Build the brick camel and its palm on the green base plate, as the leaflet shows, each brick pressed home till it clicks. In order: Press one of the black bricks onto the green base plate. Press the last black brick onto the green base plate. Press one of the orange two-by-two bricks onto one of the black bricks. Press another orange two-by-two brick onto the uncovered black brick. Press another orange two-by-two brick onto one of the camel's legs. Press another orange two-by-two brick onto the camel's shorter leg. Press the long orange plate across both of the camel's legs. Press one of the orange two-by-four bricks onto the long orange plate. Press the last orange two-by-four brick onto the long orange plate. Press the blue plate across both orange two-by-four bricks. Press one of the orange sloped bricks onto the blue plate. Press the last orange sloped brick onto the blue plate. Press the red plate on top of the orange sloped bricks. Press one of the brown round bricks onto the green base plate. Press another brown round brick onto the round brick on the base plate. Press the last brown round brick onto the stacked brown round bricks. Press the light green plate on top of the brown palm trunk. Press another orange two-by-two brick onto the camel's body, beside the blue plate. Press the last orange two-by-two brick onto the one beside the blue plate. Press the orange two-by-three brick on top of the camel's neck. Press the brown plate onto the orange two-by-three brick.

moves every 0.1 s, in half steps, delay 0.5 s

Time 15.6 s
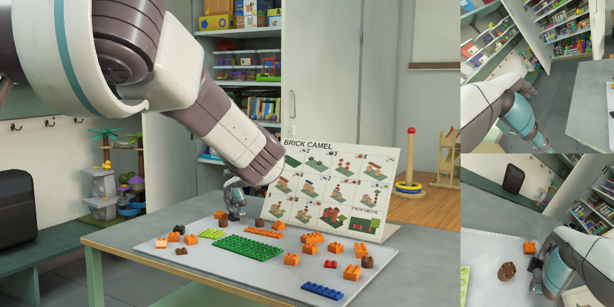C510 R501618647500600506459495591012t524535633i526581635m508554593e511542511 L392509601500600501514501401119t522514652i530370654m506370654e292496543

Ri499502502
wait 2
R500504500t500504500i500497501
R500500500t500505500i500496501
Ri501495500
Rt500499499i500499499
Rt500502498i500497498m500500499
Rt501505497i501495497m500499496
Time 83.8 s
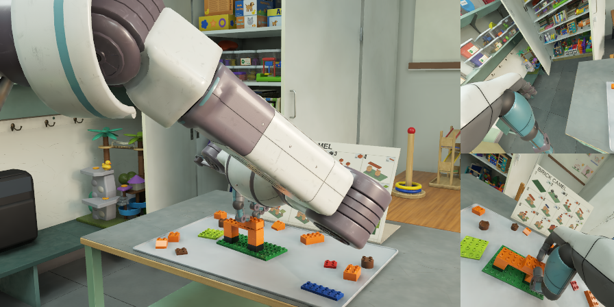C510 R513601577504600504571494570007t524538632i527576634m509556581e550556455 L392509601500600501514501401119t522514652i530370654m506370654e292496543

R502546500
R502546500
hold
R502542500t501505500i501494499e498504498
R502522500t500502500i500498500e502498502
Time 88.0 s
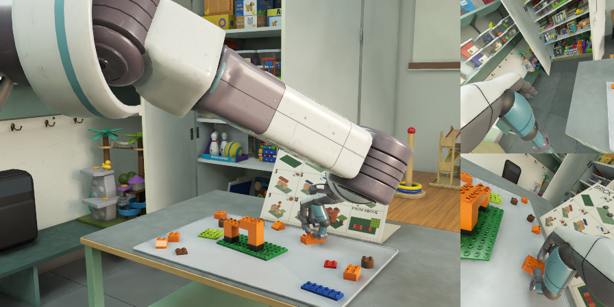C510 R559619594499600505463495593008t524538633i526578636m508554593e561539459 L392509601500600501514501401119t522514652i530370654m506370654e292496543

R500498500t501504499i501496499m500500496
R500492500t501505499i501495499m500500496
R496486499500502500500t501506498i501494498m500500496
R486478500500508500500t501507498i501493497m500500496
R474474498502516500500m500500496
R458470498502524498500m500500496
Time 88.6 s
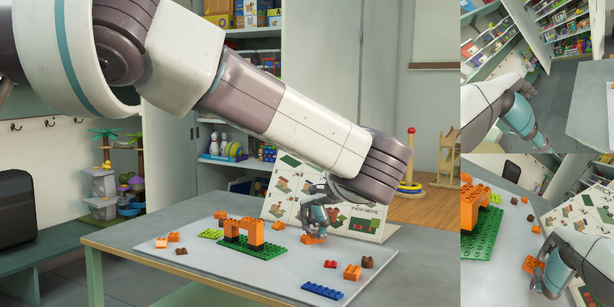C510 R559619594499600505463495593006t524538632i527576634m508554589e561539459 L392509601500600501514501401119t522514652i530370654m506370654e292496543

R446470496503532496500m500500496
R436468496505536497500
R434470496504536499500m500501498
R436470496502536498500
R436468496502536498500e492518499
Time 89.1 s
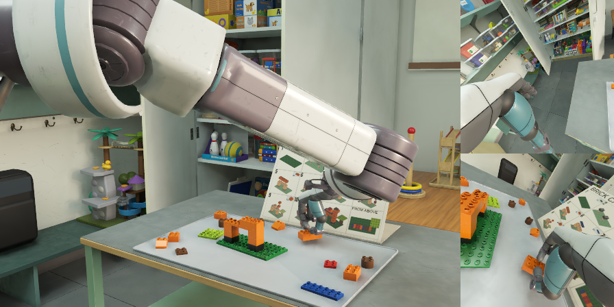C510 R555614594499600506470494595006t524538633i527576635m508554583e564536455 L392509601500600501514501401119t522514652i530370654m506370654e292496543

R436470496503538496500e487522504
R438468497503538496500
R438468497503536496500
R436472496501536496500
R436470496501538496500
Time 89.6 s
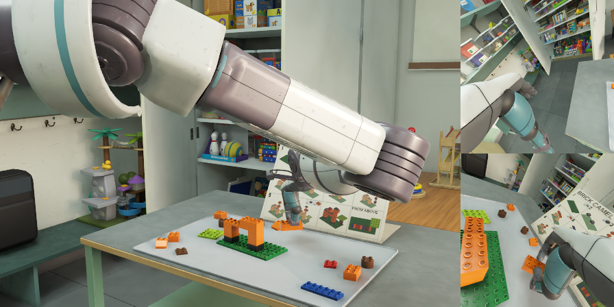C510 R541607592503600508497493600006t524538633i527576635m508555579e565537451 L392509601500600501514501401119t522514652i530370654m506370654e292496543

R434472496501538496500
R436476496499536496500
R436480496499536494500e453530558
R434488496499538494500
R436498496497536495500
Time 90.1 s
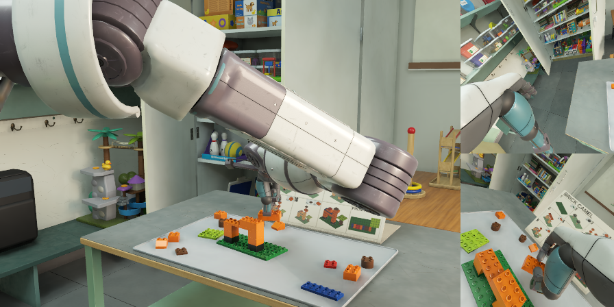C510 R525599591508599508529490595006t524538633i527576635m508555579e560544454 L392509601500600501514501401119t522514652i530370654m506370654e292496543

R442508497497532495500
R454514499497526495500
R468528497496518497500
R484532498
R494524499498504498500
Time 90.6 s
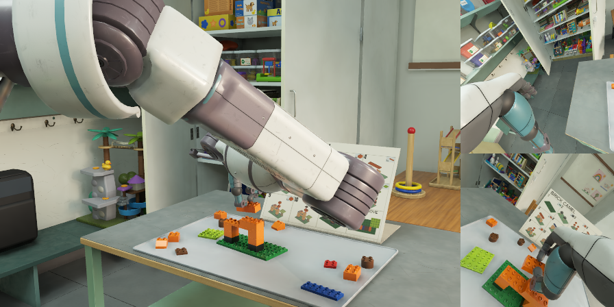C510 R508593589513599506560487579006t524538633i527576635m508555579e546554468 L392509601500600501514501401119t522514652i530370654m506370654e292497543

R498510500
hold
hold
R504504499498496502500
R507506497496496501500e511490496
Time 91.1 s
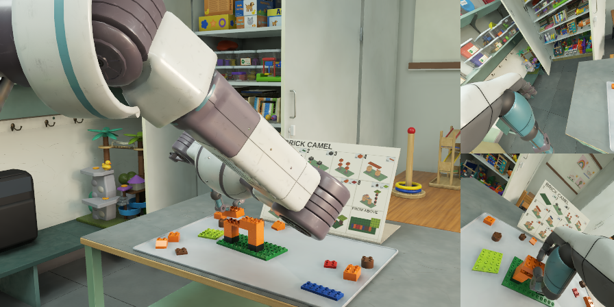C510 R499598589516599502572487568006t524538633i527576635m508555579e537560474 L392509601500600501514501401119t522514652i530370654m506370654e292497543

R507506497
R502504498
R502504498
R504502501
R506500501
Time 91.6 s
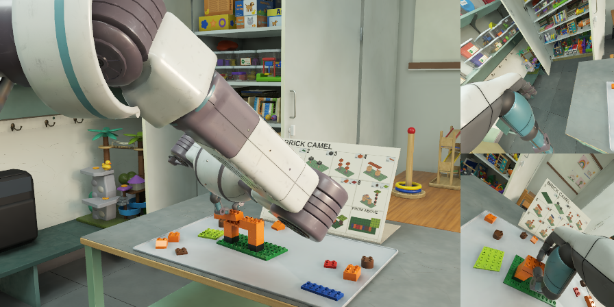C510 R500599588516599501572488569006t524538633i527576635m508555579e537559473 L392509601500600501514501401119t522514652i530370654m506370654e292496543

R506502501500498500500
R504502501502498502500
R504502499503496505500
R504502499503494507500
R504502499503492507500
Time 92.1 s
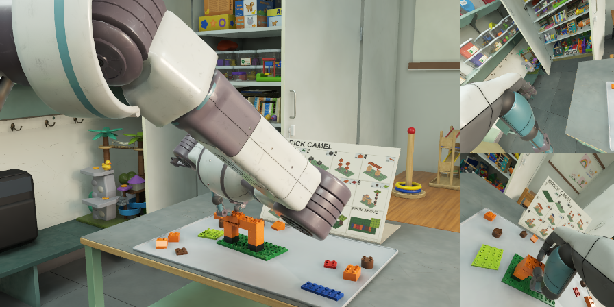C510 R501600588516599500571488569006t524538633i527576635m508555579e538559473 L392509601500600501514501401119t522514652i530370654m506370654e292496543

hold
R500502500502498502500t500505498i501495498m500501499
Rt499503499i500497499m500501500
Rm500500501
R500502500t500504498i501495498
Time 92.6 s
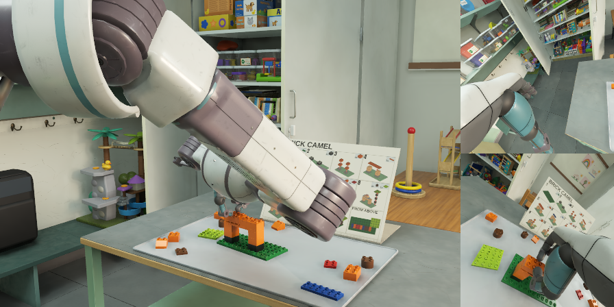C510 R501600588512599503569489572006t525538633i527576635m508555579e540559470 L392509601500600501514501401119t522514652i530370654m506370654e292496543

R502502500501502506500t500503499i501496499
R502504500502502510500m500500501
R504504501500502512500i501496498
R502506500498500510500t500504498i501495497
R502510500497500508500t500505498i501494497m500500499
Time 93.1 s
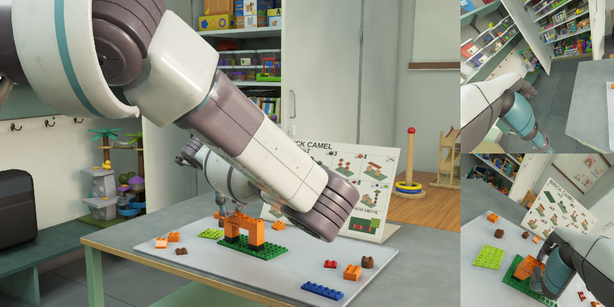C510 R502600588511599504568490572006t524539633i526576635m508555580e541559469 L392509601500600501514501401119t522514652i530370654m506370654e292496543

R502514500t500506498
R502518500t500507498i501493498
R500524500
R500532500498500502500m500501499
R500538500t501507498
